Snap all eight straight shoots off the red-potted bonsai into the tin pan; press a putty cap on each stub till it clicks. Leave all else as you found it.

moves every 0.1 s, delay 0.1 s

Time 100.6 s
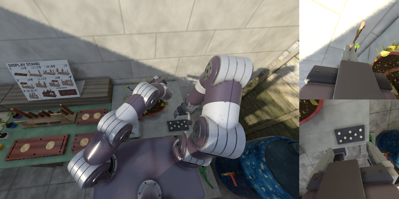C556 R557674334504599514599495513094e551551304 L514654405478527594535592482003e497589313

L507492494503501503500
hold
hold
L502494498500500497500
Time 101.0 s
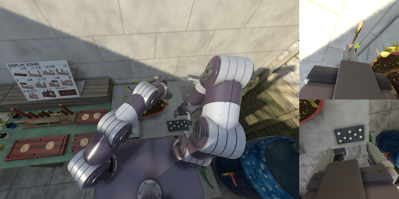C556 R557674333503599514599495513094e550551303 L515654405479527594535592481003e497588313

L499496499497498490500
L499496499496498487500
L499496499495498487500
L498496500495497487500
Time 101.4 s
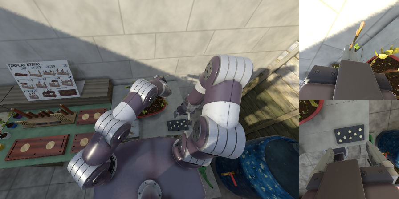C556 R557674334503599514599495513094e550551304 L514653406482537591551583476003e494585314

L498496500495497487500
L498497500495497486500
L498497500495497486500
L498497500494497486500
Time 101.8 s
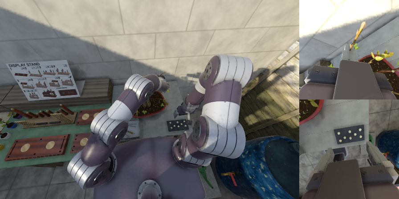C556 R557674334503599514599495513094e550552305 L513652406488550586570566471002e491579314

L498497500494497486500
L498498500494497486500
L497498500494497486500
L496498500493497484500
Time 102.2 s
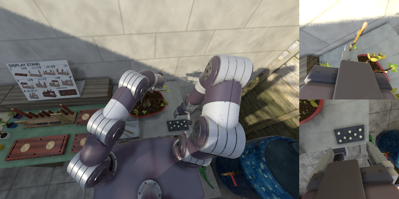C556 R556674334503599514599495513094e550551305 L513652407497560580583546469002e486575315

L495498500493497483500
L495498500493497483500
L495497500492497483500
L496497500492497483500
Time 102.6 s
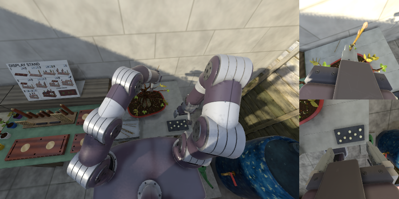C556 R556674334503599514599495513094e550551305 L511652407508567573593522469002e481572316

L496498500492498484500
L495500500493498485500
L495499500495498488500
L496498500
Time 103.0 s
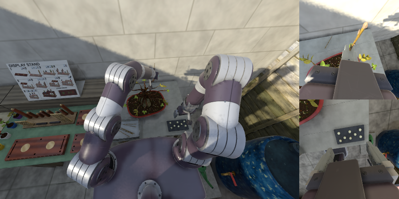C556 R556674334503599514599495513094e550551305 L510651408522571567596497471002e476569318

hold
L497499500499500500500
hold
hold
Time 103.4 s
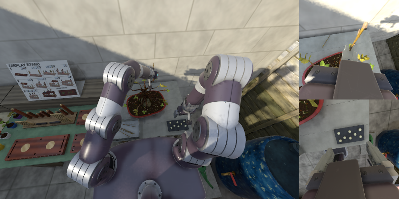C556 R556674334503599514599495513094e550551305 L510651408524571566596493472002e474569319

hold
hold
L497494498
L496490496
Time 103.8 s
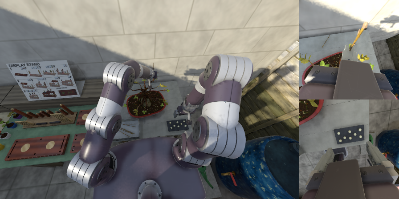C556 R556674334503599514599495513094e549551305 L510651408524571566596493472002e474569319

L497491496
hold
hold
L500499498
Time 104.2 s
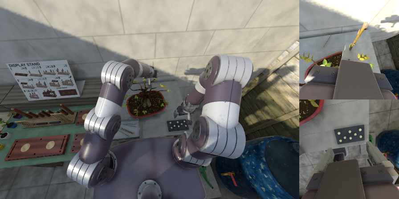C556 R557674334503599514599495513094e550551305 L509648407524571566596494472002e474567318

hold
hold
hold
hold
hold
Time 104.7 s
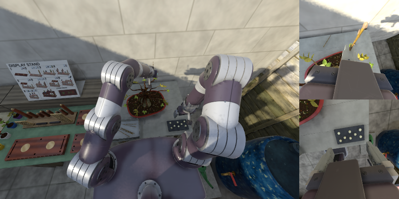C556 R556674334503599514599495513094e550551304 L509648407524572566596494472002e474567317

L497496496500497499500
L496493493501495498500
L495491491502493498500
L495492490503493498500
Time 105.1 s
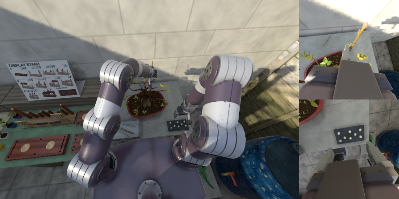C556 R556674334503599514599495513094e550551304 L509646406522571566597492476002e474565316

L495491490503493498500
L493489484503492495500e500485489
L490486475502490492500e495478483
L487485467501490490500e493474479
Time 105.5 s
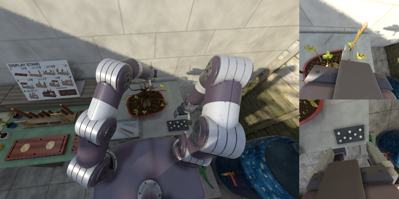C556 R556674334503599514599495513094e550551304 L506642401518569571598488487002e474561312

L482487459499489488500e489472476
L478493453496489487500e488472475
L475508451492489488500
L474521453489490491500
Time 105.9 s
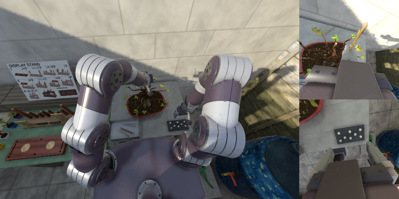C556 R556675334503599514599495513094e550552305 L499638384519567572596471502002e470550302

L473530454487490494500
L473532455487490495500
L473532456487489495500
L473532456487489495500e497498510
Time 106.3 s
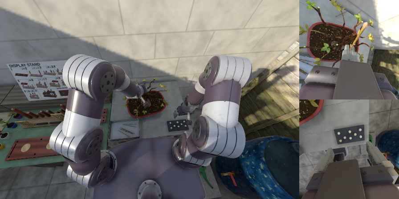C556 R556675334503599514599495513094e550552305 L489651366516577562591464521002e466547297

L472533456486488496500e497502512
L472535457486487496500
L472535458487486496500
L472535458487486497500
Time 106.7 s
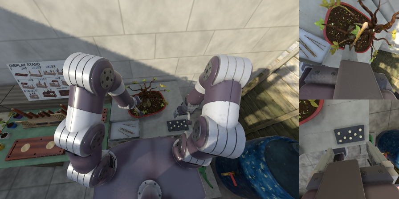C556 R556675334503599514599495513094e550552305 L478664349512587549583464543002e464548301

L474536459487486498500
L476539461488485498500
L479541463488485498500
L481543464488486498500
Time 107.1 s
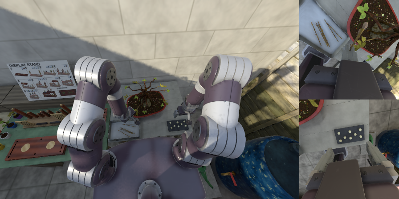C556 R557675334503599514599495513094e550552305 L467681333507594534570471565002e462556309

L482543466489486499500
L484544468489486499500
L488543476492489499500
L492539484495494500500
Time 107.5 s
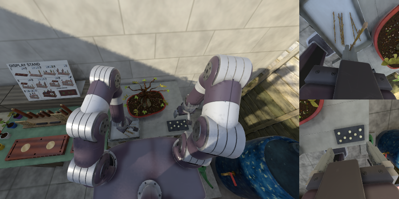C556 R557675334503599514599495513094e550552305 L460700320503598519555482581002e461573321

L496524491498497500500
L499508496500499500500
hold
hold
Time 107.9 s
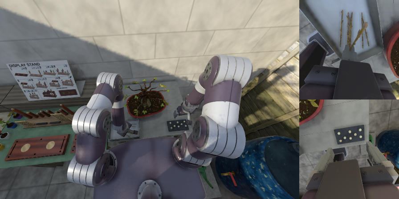C556 R557675334503599514599495513094e550552305 L459708317503599517552484584002e460586326

hold
hold
L500499500
L500499500
L500499500
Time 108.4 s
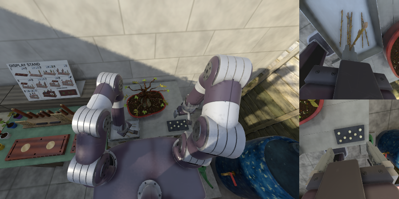C556 R557675334503599514599495513094e550552305 L459708317503599517552484584002e460585326

hold
hold
L499517499
L499533500
L499533500
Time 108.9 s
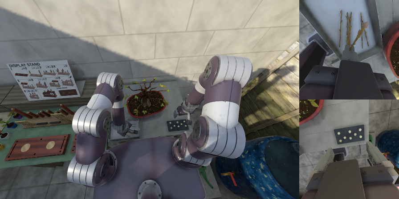C556 R557675334503599514599495513094e550552305 L459711318503599517552484584002e460588327

L499521499500499500524
L499510499
L500503499
hold
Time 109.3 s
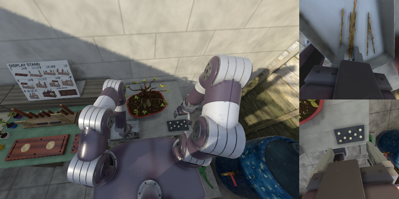C556 R557675334503599514599495513094e550552305 L459721318503599517551485584026e460599329

L500496499500501500500
L500477499501505501500
L498457500501510502500
L490449499502515503500
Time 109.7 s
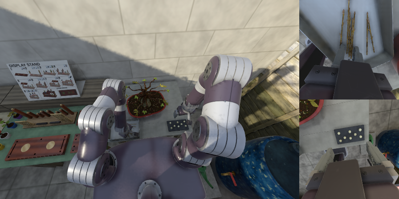C556 R557675334503599514599495513094e550552305 L459717318502599517554484583026e460595328

L480452498504519505500
L467460497506522508500
L457468497507525510500
Re500500500 L451472496507525513500e453474473
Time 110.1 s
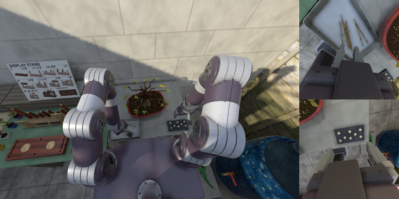C556 R556675334503599514599495513094e550552305 L451698318500597522574485565026e451575322

Re500500501 L451473495506525515496e458474465
L453473494504524517500
L455474494503524519500
L457477495501523520500
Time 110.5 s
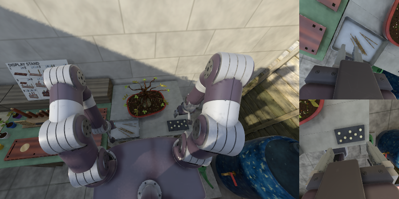C556 R557673334503599514599495513094e551550305 L432685316492594532594497534022e433563310

L459480494499523520500
L461481493498522520500
L462483492497522520500
L464484491495522520500
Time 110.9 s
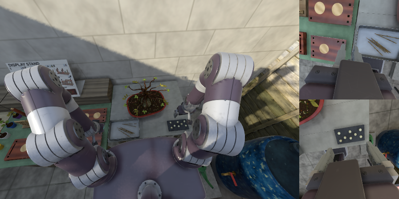C556 R557674334503599514599495513094e550550306 L415677314478590538597523501022e423557299

L466485491493522520500
L467485491492521520500
L468486491491521520500
L469486491490520520500
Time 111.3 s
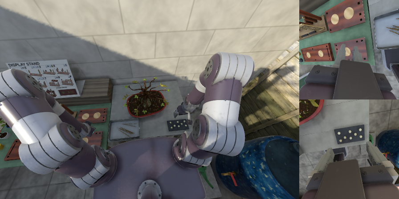C556 R557673334503599514599495513094e551550306 L401671311466585539583547470022e418553290

L469486491489520520500
L469486491488520519500
L470486491487519519500
L470487491486519519500
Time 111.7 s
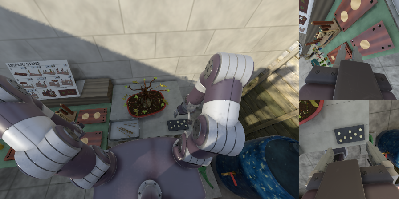C556 R557673334503599514599495513094e551550306 L388665308455580539555559441022e415550284

L471487491485519519500
L471487491485518518500
L472487491484518518500
L472487491483517517500
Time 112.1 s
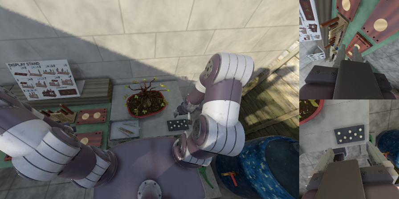C556 R557673334503599514599495513094e551550306 L376660304444575537520555419022e414549279

L473487491483517517500
L475488492484515515500
L479490493485513513500
L488494496491508508500
